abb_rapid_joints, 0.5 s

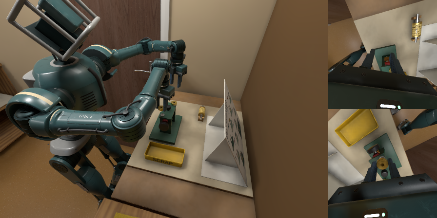R joints 94 2 -81 88 -86 99 -162, 400 73 207, 1 0 -100, -93 37 -1, 31. L joints 91 59 -75 104 -86 105 -75, 442 290 217, 0 0 -100, 85 -52 0, 42. Torso joints 442. Base. Camera 512 -564 715, -12 77 -63, 99 17 2
T_ROB_R: MoveAbsJ [94.5,2.3,-81.0,87.8,-86.2,99.1,-162.4], vmax, fine, tool0;
T_ROB_R: g_MoveTo 31.1;
T_ROB_L: MoveAbsJ [90.7,58.7,-74.7,104.4,-85.7,105.3,-75.4], vmax, fine, tool0;
T_ROB_L: g_MoveTo 41.7;
Set_torso [442.4];
Set_base [0.0,0.0,0.0];

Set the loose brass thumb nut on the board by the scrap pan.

T_ROB_R: MoveAbsJ [88.2,10.5,-85.4,103.0,-90.8,94.7,-97.8], vmax, fine, tool0;
T_ROB_R: g_MoveTo 24.2;
T_ROB_L: MoveAbsJ [92.9,47.6,-78.0,103.4,-84.8,103.3,-133.1], vmax, fine, tool0;
